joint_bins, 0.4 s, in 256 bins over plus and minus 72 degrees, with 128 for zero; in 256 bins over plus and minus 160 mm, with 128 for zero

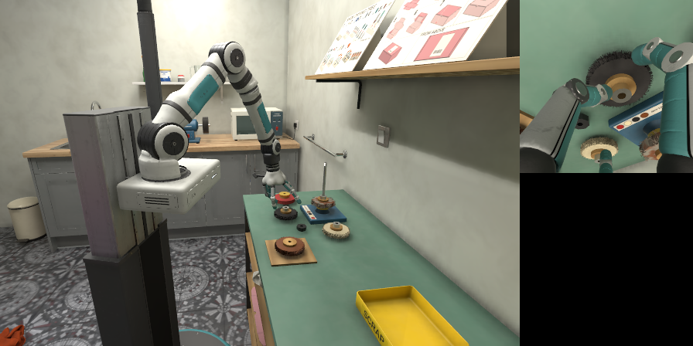R joints -57 41 111 -11 23 50, 354 417 905, 11 4 -99, 95 28 12, 134, tips 0 -3 143, 51 -16 147, 66 90 134, -66 89 134, -51 -17 146. Torso joints 784. Base. Camera 493 -767 1413, -17 94 -30, 98 18 0

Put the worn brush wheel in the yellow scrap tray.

138 136 103 135 145 114 216 128 128 128 128 128 128 128 128 128 128 128 128 128 128 128 128 128 128 128
